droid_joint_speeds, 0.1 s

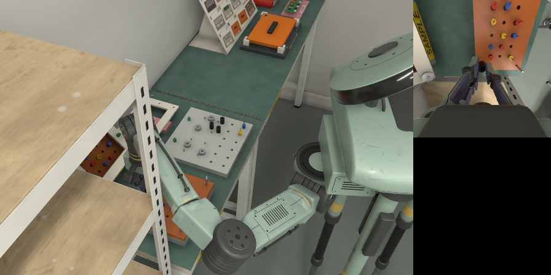R joints -55 105 72 103 -110 -104 56, 687 7 124, -1 -1 -100, -95 32 0, 13. Torso joints 569. Base. Camera 453 761 1094, 6 -71 -71, -100 -8 0

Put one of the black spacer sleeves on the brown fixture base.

[0.01, -0.01, 0.02, -0.02, 0.01, 0.00, 0.01, 1.00, 0.000, -0.042, -0.123, 0.00]
